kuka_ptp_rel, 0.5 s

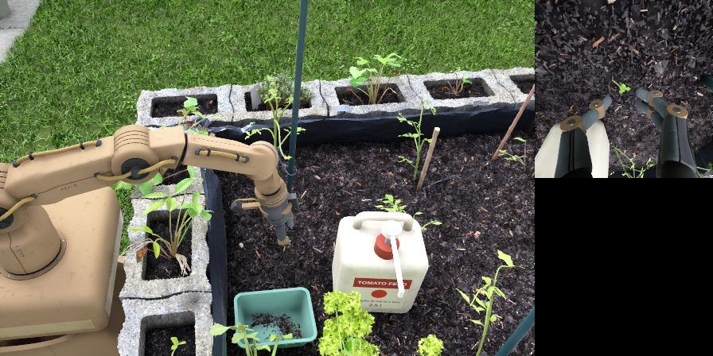R joints -7 70 44 -16 62 -93, 540 59 437, 23 3 -97, 11 99 6, 31, tips 0 -23 122, 10 22 123, -10 22 123. Torso joints 26. Camera 439 -550 1225, 7 70 -71, 99 -11 0

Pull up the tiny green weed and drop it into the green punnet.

PTP_REL {A1 -0.12, A2 6.32, A3 -6.17, A4 0.02, A5 -0.18, A6 0.19}
GRIP(31.5)
